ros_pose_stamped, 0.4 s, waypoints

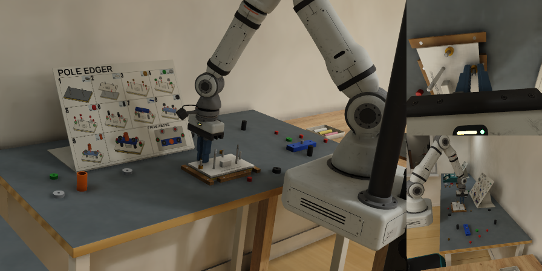R 458 186 35, 0 0 -100, 100 -10 0, 12. Base. Camera -563 1262 614, 65 -68 -33, -70 -71 8
pose: {position: {x: 0.4577, y: 0.1863, z: 0.0350}, orientation: {x: -0.741, y: -0.672, z: -0.001, w: 0.001}}
gripper: {position: 0.0117}
base: {forward: 0.0000, left: 0.0000, turn_left: 0.000}

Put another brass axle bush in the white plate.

pose: {position: {x: 0.4575, y: 0.1864, z: 0.0337}, orientation: {x: -0.741, y: -0.672, z: -0.001, w: 0.001}}
gripper: {position: 0.0217}
base: {forward: 0.0002, left: 0.0000, turn_left: 0.000}
